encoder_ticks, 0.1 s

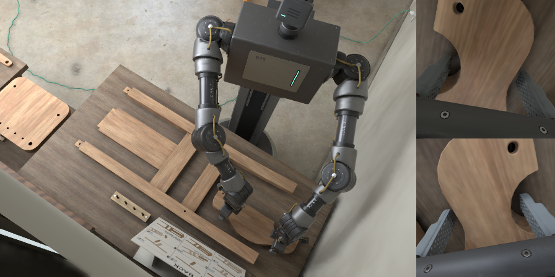R joints 71 -11 -117 46 -61 2 88, 541 -4 25, 0 -1 -100, -90 44 0, 86. L joints 75 11 -125 48 -52 13 37, 611 226 26, -1 -1 -100, 99 -15 -1, 86. Torso joints 869. Base. Camera 927 -108 1551, -41 -4 -91, -27 96 7
2859,1927,716,2574,1355,2069,3044,86,2906,2169,631,2590,1455,2192,2472,86,869,0,0,2048

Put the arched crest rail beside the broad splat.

2851,1924,713,2564,1363,2066,3040,86,2896,2164,629,2578,1462,2192,2469,86,869,0,0,2048
